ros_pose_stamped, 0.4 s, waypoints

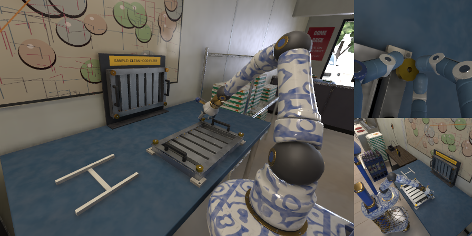R 543 -352 931, 56 -30 -77, -18 -95 24, 19, tips 0 -21 147, 11 6 143, -10 17 145. Base. Camera 73 455 1301, 59 -70 -39, -74 -66 7
pose: {position: {x: 0.5427, y: -0.3522, z: 0.9308}, orientation: {x: 0.939, y: -0.050, z: 0.308, w: 0.144}}
gripper: {position: 0.0194}
thumb: {thumb_x: 0.0000, thumb_y: -0.0215, thumb_z: 0.1471}
index: {index_x: 0.0109, index_y: 0.0059, index_z: 0.1433}
middle: {middle_x: -0.0097, middle_y: 0.0166, middle_z: 0.1449}
base: {forward: 0.0000, left: 0.0000, turn_left: 0.000}

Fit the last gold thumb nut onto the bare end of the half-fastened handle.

pose: {position: {x: 0.5429, y: -0.3525, z: 0.9312}, orientation: {x: 0.987, y: 0.006, z: 0.143, w: 0.067}}
gripper: {position: 0.0290}
thumb: {thumb_x: 0.0000, thumb_y: -0.0276, thumb_z: 0.1470}
index: {index_x: 0.0180, index_y: 0.0101, index_z: 0.1443}
middle: {middle_x: -0.0165, middle_y: 0.0189, middle_z: 0.1452}
base: {forward: 0.0001, left: -0.0001, turn_left: -0.001}
